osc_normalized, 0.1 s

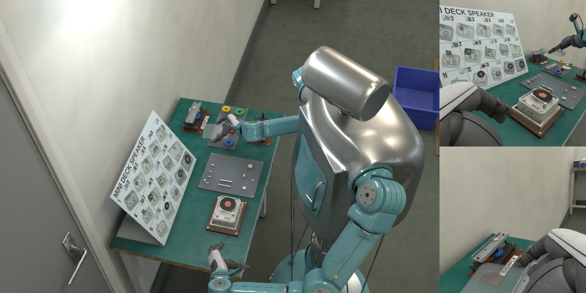R 311 -474 936, 70 -26 -67, -35 -94 0, 54, tips 15 -1 125, 15 93 126, 7 44 63. L 398 85 938, -64 -37 -67, -50 86 0, 96, tips 15 12 123, 21 -106 124, 4 -106 125. Base. Camera 557 856 2367, -12 -65 -75, -97 25 -6

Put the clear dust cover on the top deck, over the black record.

[0.013, 0.097, 0.005, -0.001, 0.000, 0.113, 0.19, 0.000, 0.000, 0.000, 0.000, 0.000, 0.000, 0.000, 0.000, 0.000, 0.000, 0.000, 0.000, 0.000, 0.000, 0.000, -1.00, 0.000, 0.000, 0.000, 0.000, 0.000, 0.000, 0.000, 0.000, 0.000, 0.000, 0.000, 0.000]
